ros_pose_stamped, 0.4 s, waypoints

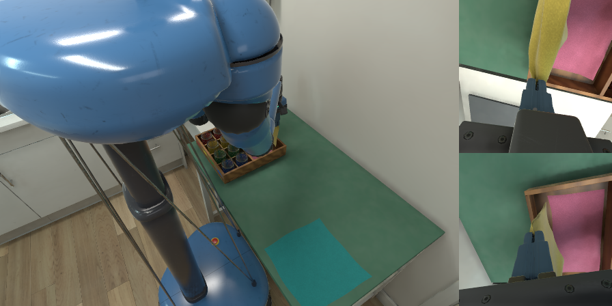R 482 171 176, 14 0 -99, -99 0 -14, 2. L 483 366 176, 14 0 -99, -99 0 -14, 2. Base. Camera -97 -540 920, 30 63 -71, 87 -49 -7
right_pose: {position: {x: 0.4816, y: 0.1711, z: 0.1755}, orientation: {x: -0.705, y: 0.706, z: -0.051, w: 0.050}}
right_gripper: {position: 0.0017}
left_pose: {position: {x: 0.4827, y: 0.3661, z: 0.1760}, orientation: {x: -0.705, y: 0.706, z: -0.050, w: 0.050}}
left_gripper: {position: 0.0022}
base: {forward: 0.0000, left: 0.0000, turn_left: 0.000}

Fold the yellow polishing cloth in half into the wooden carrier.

right_pose: {position: {x: 0.4940, y: 0.1702, z: 0.1542}, orientation: {x: -0.704, y: 0.707, z: -0.046, w: 0.045}}
right_gripper: {position: 0.0029}
left_pose: {position: {x: 0.4943, y: 0.3660, z: 0.1545}, orientation: {x: -0.703, y: 0.708, z: -0.045, w: 0.047}}
left_gripper: {position: 0.0046}
base: {forward: 0.0001, left: 0.0000, turn_left: 0.000}
